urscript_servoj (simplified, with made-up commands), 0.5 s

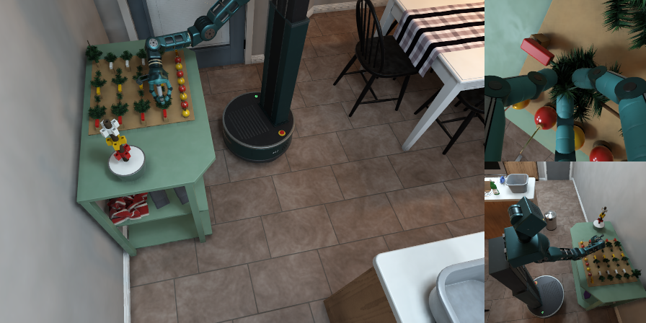R joints -3 48 49 58 -78 105, 659 172 904, 10 34 -93, -24 -90 -36, 19, tips 0 -18 152, 15 9 152, -15 9 152. Torso joints 665. Base. Camera 817 1277 2048, -25 -47 -85, -89 45 2
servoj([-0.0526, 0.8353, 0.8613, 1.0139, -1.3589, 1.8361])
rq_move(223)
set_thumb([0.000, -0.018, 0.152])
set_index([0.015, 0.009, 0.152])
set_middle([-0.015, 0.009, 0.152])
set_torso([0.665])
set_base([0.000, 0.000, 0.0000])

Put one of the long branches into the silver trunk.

servoj([-0.0560, 0.8415, 0.9669, 0.9868, -1.4178, 1.9322])
rq_move(249)
set_thumb([0.000, -0.007, 0.146])
set_index([-0.001, -0.001, 0.143])
set_middle([0.000, 0.000, 0.143])
